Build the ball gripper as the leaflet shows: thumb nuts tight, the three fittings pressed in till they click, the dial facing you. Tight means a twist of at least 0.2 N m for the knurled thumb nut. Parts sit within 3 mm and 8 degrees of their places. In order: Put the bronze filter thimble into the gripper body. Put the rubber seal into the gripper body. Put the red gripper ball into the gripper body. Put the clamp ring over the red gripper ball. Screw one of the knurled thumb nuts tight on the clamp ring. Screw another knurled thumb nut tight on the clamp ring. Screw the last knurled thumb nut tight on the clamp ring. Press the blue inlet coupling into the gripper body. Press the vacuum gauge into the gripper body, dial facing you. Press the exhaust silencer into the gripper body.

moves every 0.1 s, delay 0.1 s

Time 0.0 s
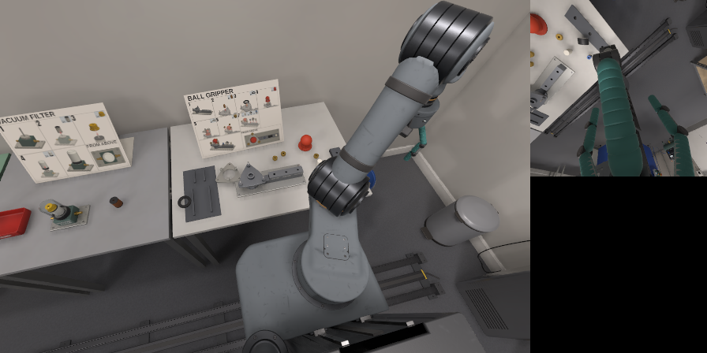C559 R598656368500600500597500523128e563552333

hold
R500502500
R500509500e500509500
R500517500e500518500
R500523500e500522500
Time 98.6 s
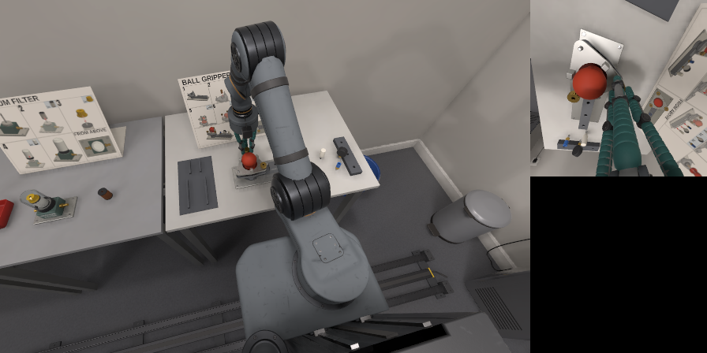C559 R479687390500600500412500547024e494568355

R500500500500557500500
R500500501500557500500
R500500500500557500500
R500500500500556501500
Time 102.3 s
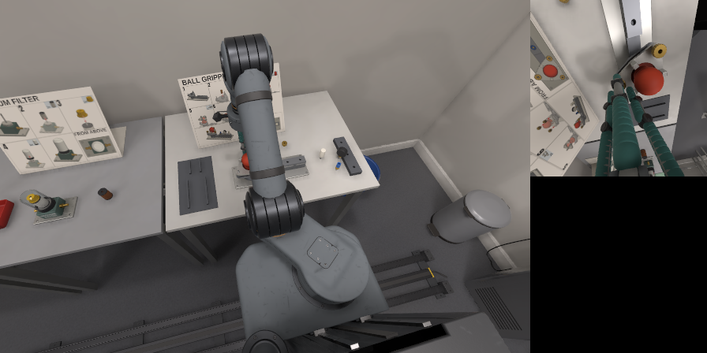C559 R478684391500600500580500441031e489569350

R500500500500445500500
R500500500500445500500
R500500500499445500500
R500500500499445500500
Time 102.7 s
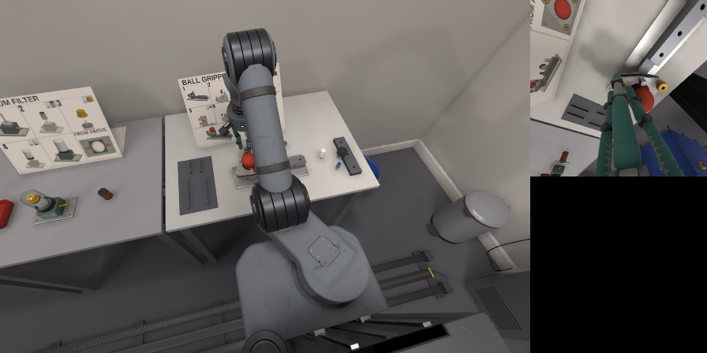C559 R478684391500600501598500520031e491568352

R500500500500445500500e501500501
R500500500500445500500
R499500499500445500500
R500500500500445500500
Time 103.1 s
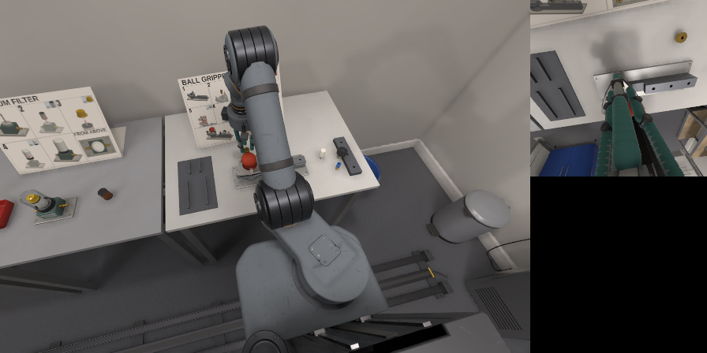C559 R478684391500600500550500586031e492568353

R501500501500445500500
R501500500500445499500
R500500498500445499500
R500501498500445500500
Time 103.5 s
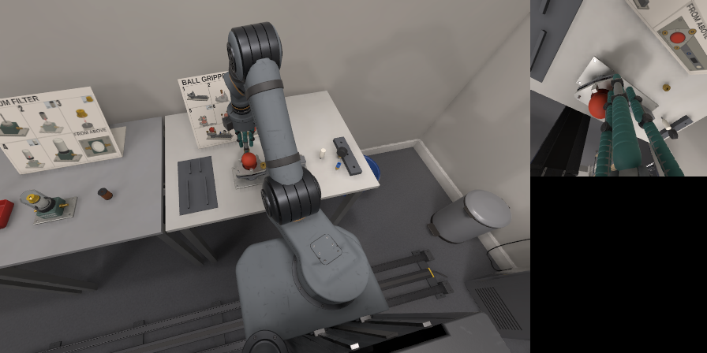C559 R478684391500600500469500595031e493567354

R501504498500445500500
R501506498500444500500
R500507499499445500500
R500506500500451500500
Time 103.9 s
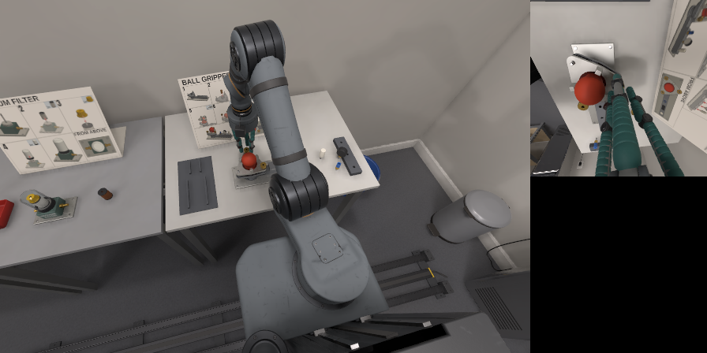C559 R479686390500600500405500530031e495568356

R500503501500467500500
R500500500500482500484
R500500500500492500500
R500500500
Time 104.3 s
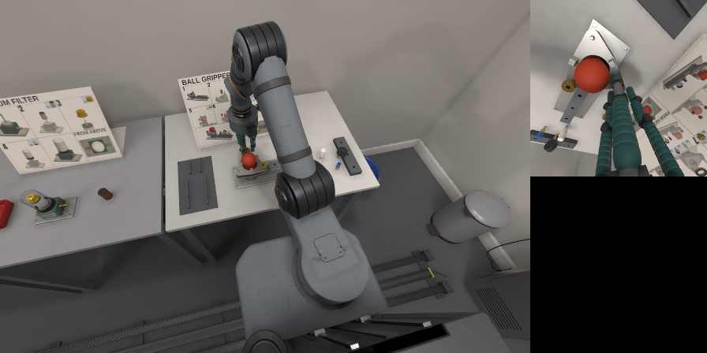C559 R479687390500600500400500496026e495568356

hold
hold
hold
hold
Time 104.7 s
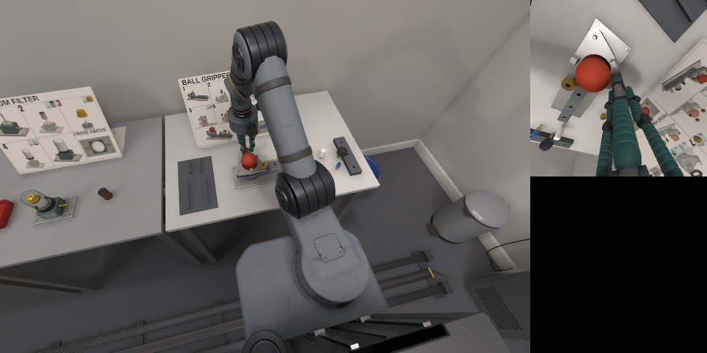C559 R479687390500600500400500496024e495568356

hold
R500500500500509500500
R500500500500531500500
R500500500500549500500
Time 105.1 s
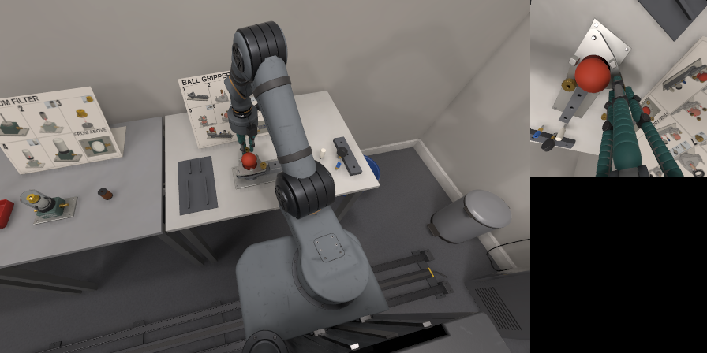C559 R479687390500600500402500517024e495568356

R500500500500556500500
R500500500500557501500
R500500500500557501500
R500500500500557500500
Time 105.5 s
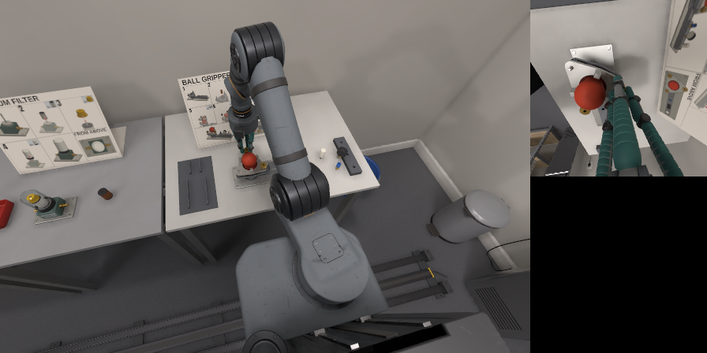C559 R479687390500600500440500580024e494568355

R500500500500556500500e493501495
R500500500500556500500
R500500500500556500500
R500500500500557500500
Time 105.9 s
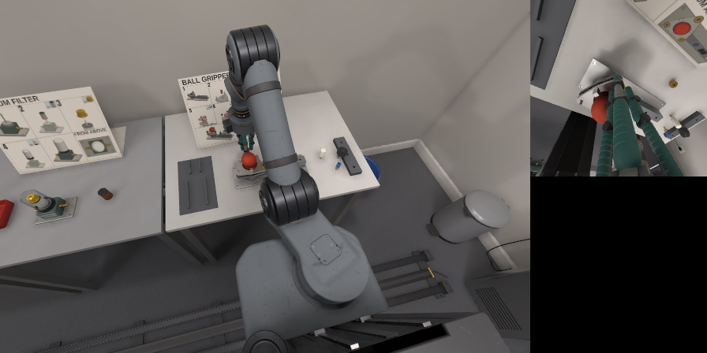C559 R479687390500600500531500595024e491569354

R500500500500557500500
R500500500500556500500
R500500500500556500500
R500500500500556500500
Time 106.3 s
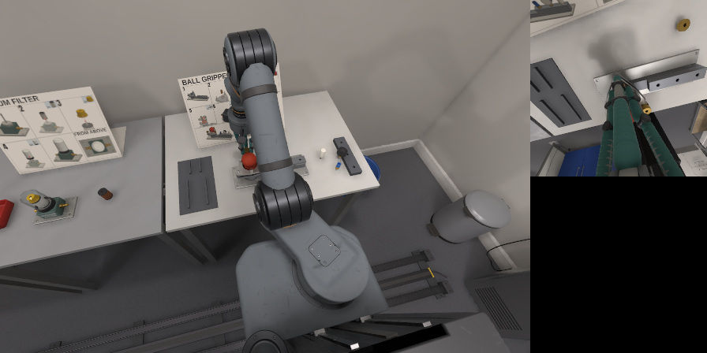C559 R479687390500600500588500548024e490570353

R500500500500557500500
R500500500501557500500
R500500500501557500500
R500500500500557500500
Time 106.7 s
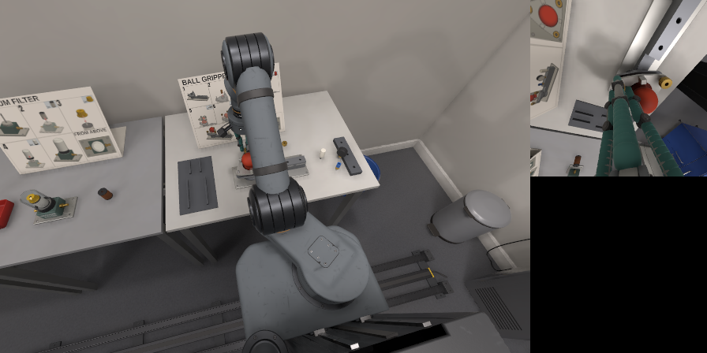C559 R479687390500600500593500465024e489571351

R500500500500556501500
R500500500501557501500
R500500500501557500500
R500500500500556500500
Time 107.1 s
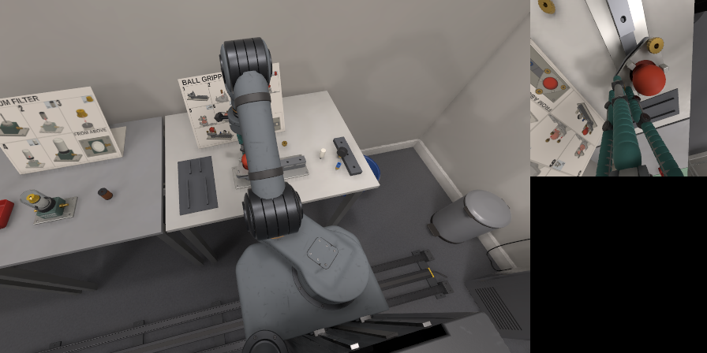C559 R478687390500600500534500406024e488572349

R500500500500556500500
R500500500500548500500
R500500500500526500500
hold
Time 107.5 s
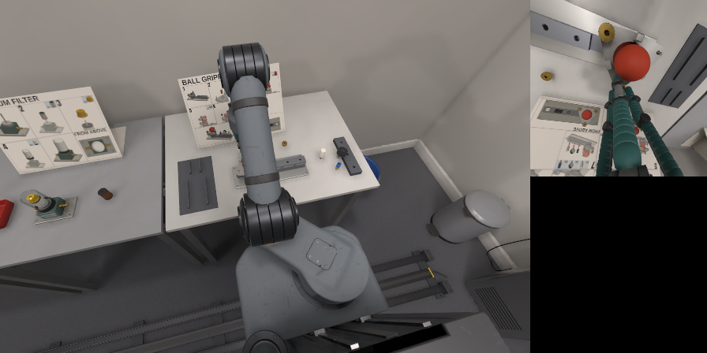C559 R478687390500600500461500408024e487573348

R500500500500501500500
hold
hold
R500500500500500500510
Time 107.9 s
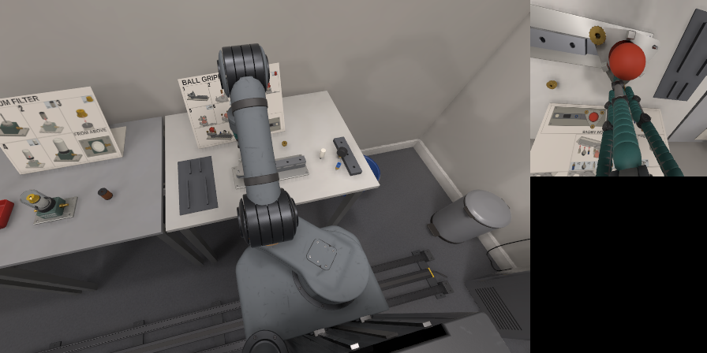C559 R478687390500600500459500409024e487573348

R500500500500500500506
hold
hold
R500499500500491500500
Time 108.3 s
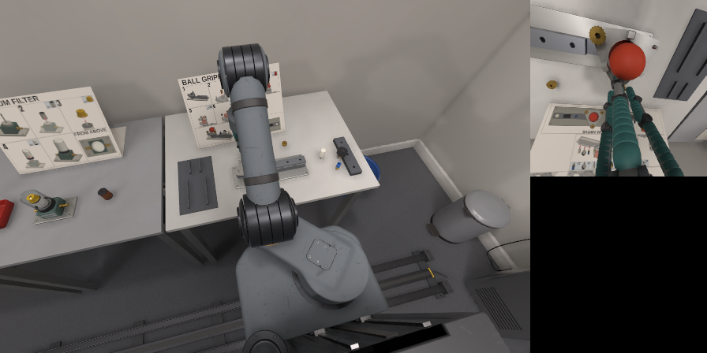C559 R478687390500600500461500408030e487573348

R500496500500469500500
R500494501500452500500
R500493502500446500500
R500494502500445500500
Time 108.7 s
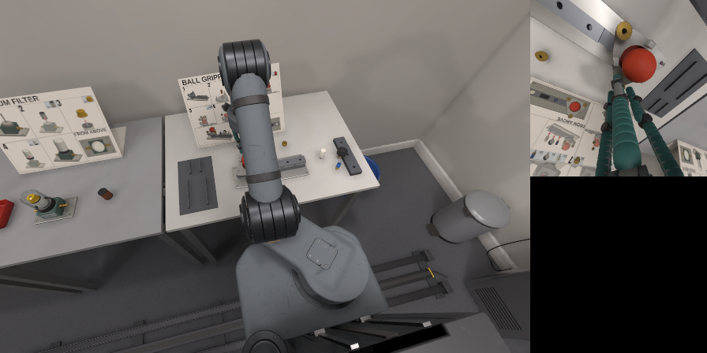C559 R478684391500600501529501404030e488571349

R500497502499445500500
R500500502499444500500e502500502
R500501501500445500500
R499500500500445500500
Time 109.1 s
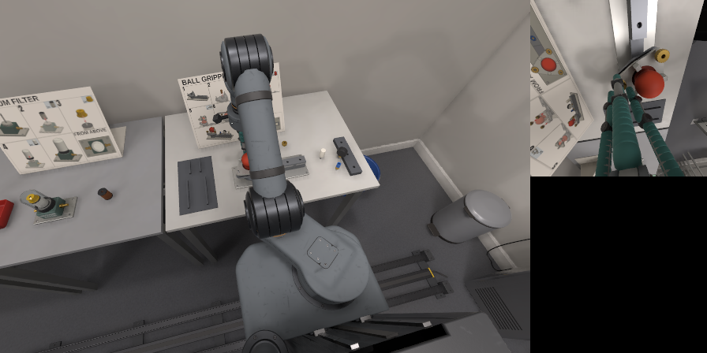C559 R478684391500600500591500458030e489570350

R500499500500445500500
R500500501500445500500
R500500500500445500500
R500500499500444500500
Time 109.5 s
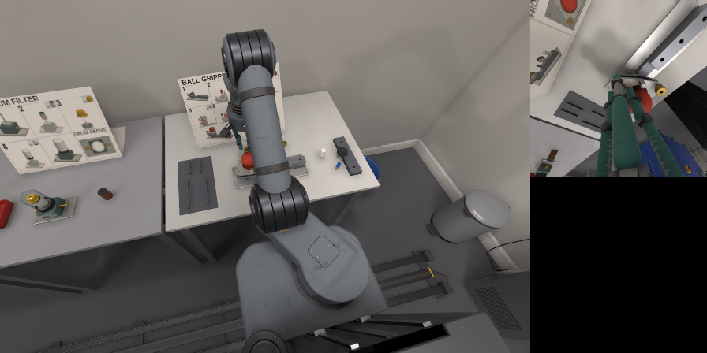C559 R478684391500600501595500530030e490568351

R500500500499445500500
R500500501499445500500
R500500501500445500500
R500500500500445500500
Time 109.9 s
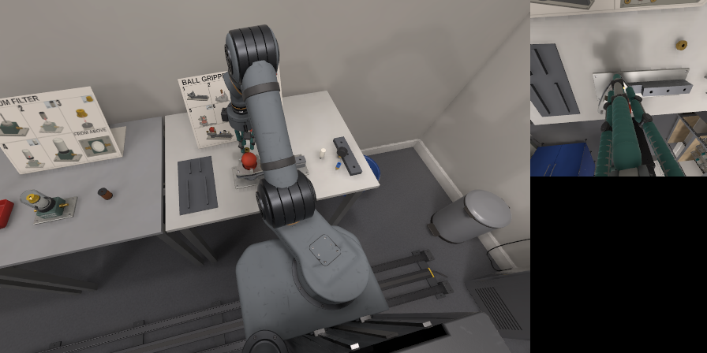C559 R478684391500600500541500591030e492568353

R500500499500445500500
R500500499500445500500
R501500499500445500500
R501501498500445500500
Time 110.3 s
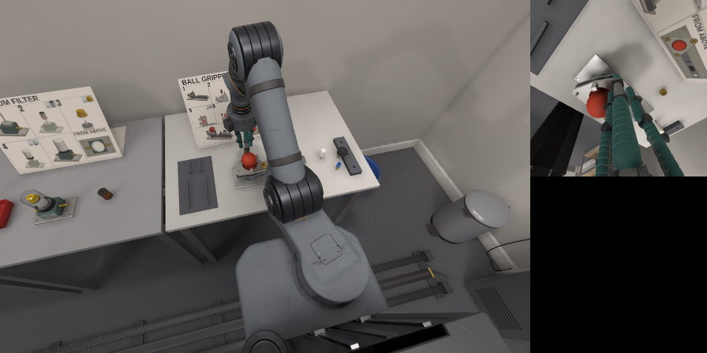C559 R478684391500600500460500592030e494567354

R501504498500444500500
R500506498500444500500
R500507499500445500500
R500506500500452500500
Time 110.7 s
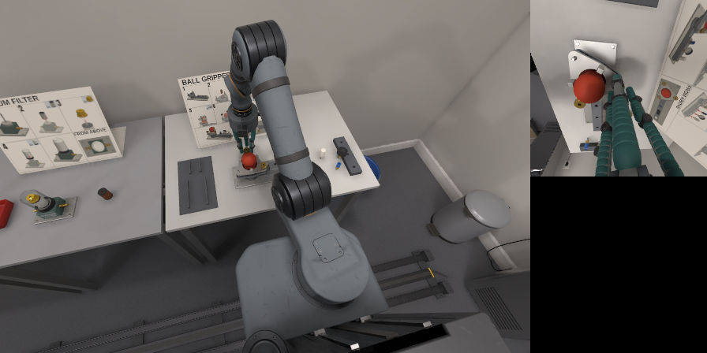C559 R479686390500600500405500530030e495568356

R500503500500467500500
R500500500500481500484
hold
hold
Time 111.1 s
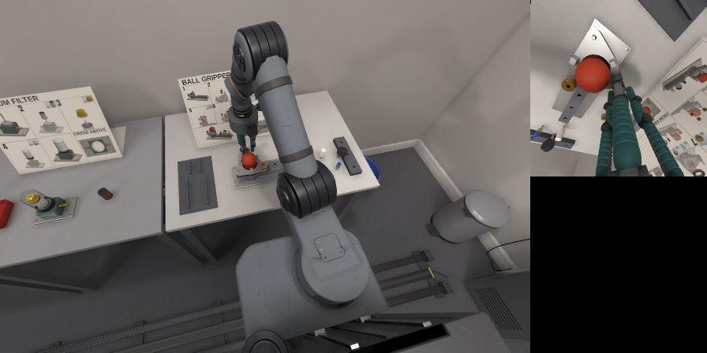C559 R479687390500600500400500497025e496568356

hold
R500500500500500500500
hold
hold
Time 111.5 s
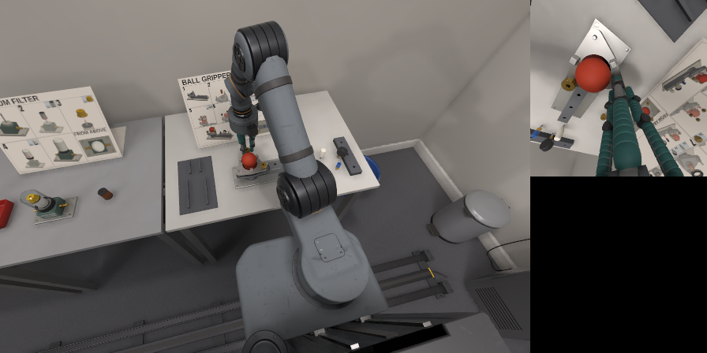C559 R479687390500600500400500497024e496568356

hold
R500500500500509500500
R500500501500531500500
R500500501500549500500
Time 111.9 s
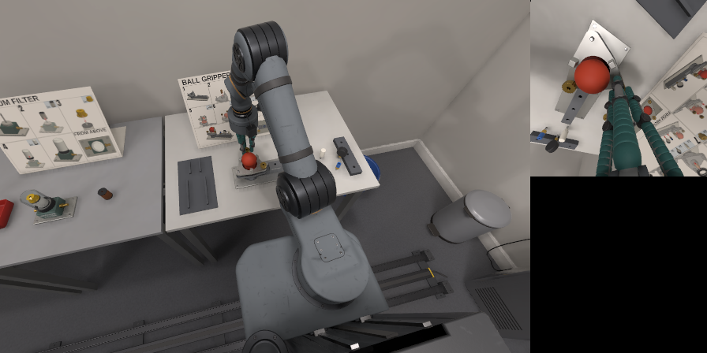C559 R479687390500600500402500518023e495568356

R500500500500556500500
R500500500500557500500e493500497
R500500500500557500500
R500500500500556500500
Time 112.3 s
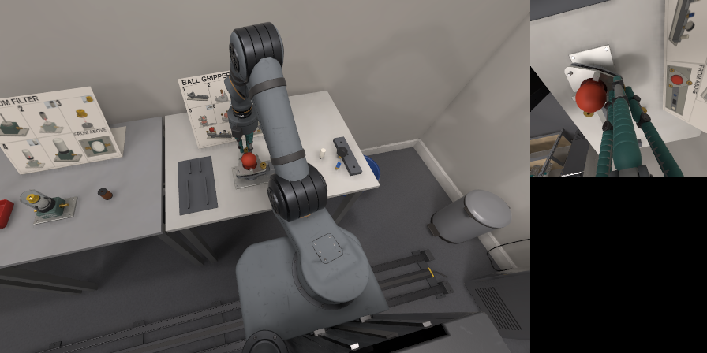C559 R479687390500600500449500586024e493568355

R500500500500556500500
R500500500500557500500
R500500500500557500500
R500500500500556500500
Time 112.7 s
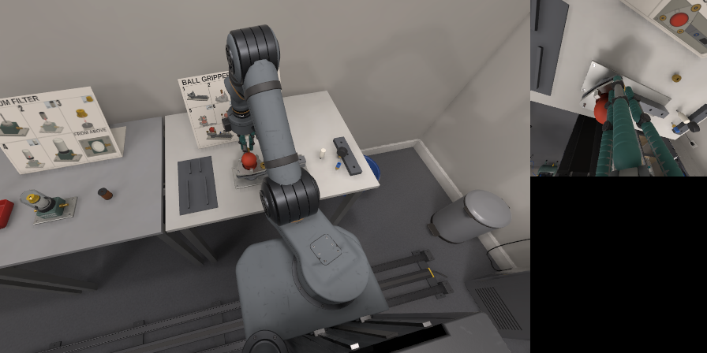C559 R479687390500600500532500595024e492569354

R500500500501557500500
R500500500501557500500
R500500500500556501500
R500500500500556501500
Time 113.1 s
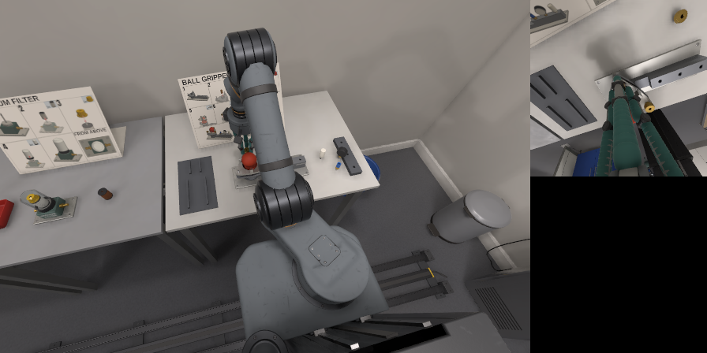C559 R479687390500600500596500528024e490570353

R500500500500557500500
R500500500500557500500
R500500500500557500500
R500500500500556500500
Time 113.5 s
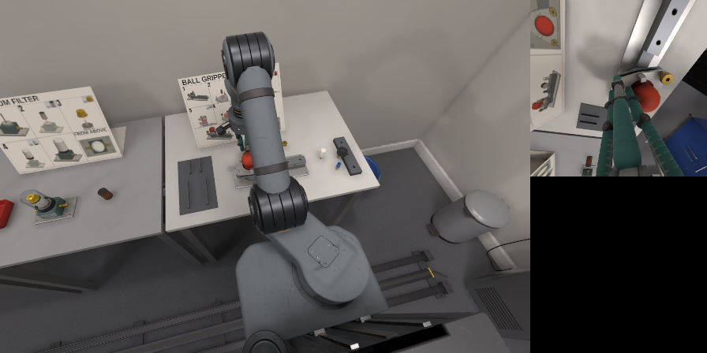C559 R479687390500600500584500445024e489571351

R500500500500556500500
R500500500500557500500
R500501500501557500500e496505493
R500501500501556500500
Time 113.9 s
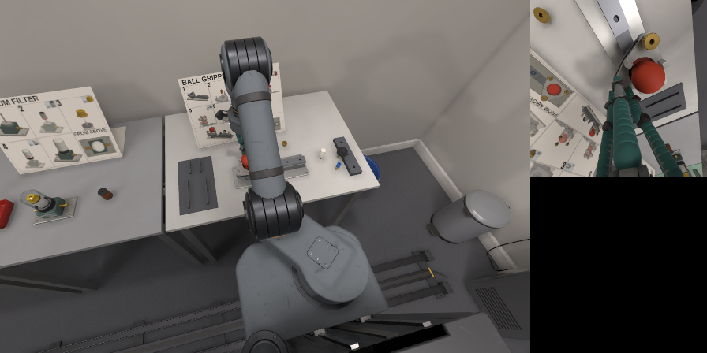C559 R478687390500600500523500403023e488572349

R500501500500556500500
R500501500500548500500
R500500500500526500500
hold
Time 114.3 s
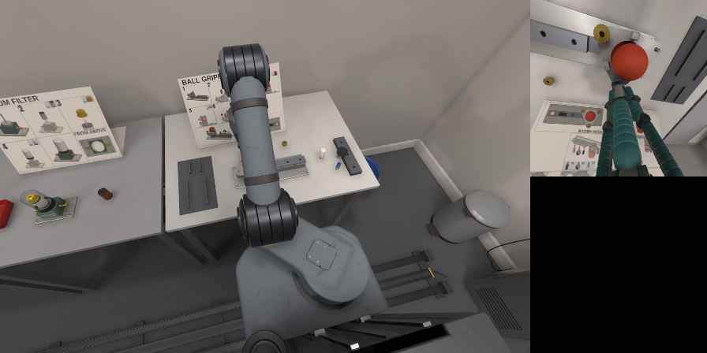C559 R478687390500600500460500408023e487573348

R500500500500501500500
hold
hold
R500500500500500500510
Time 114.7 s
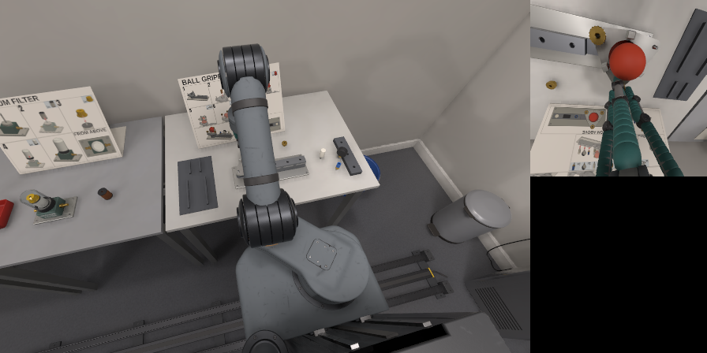C559 R478687390500600500459500409023e487573348

R500500500500500500507
hold
hold
R500499500500491500500
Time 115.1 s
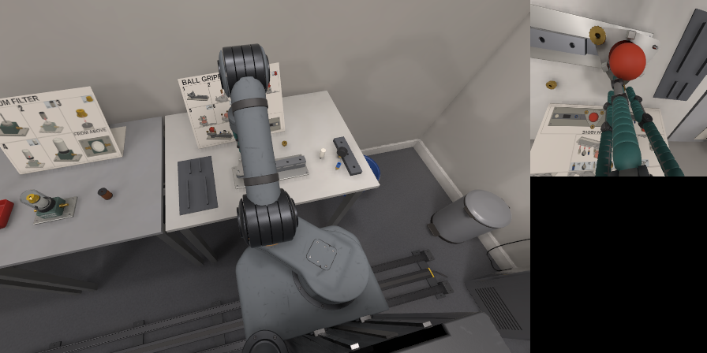C559 R478687390500600500459500409030e487573348

R500497500500469500500
R500494501500452500500
R500493502500446500500
R500494502500445500500
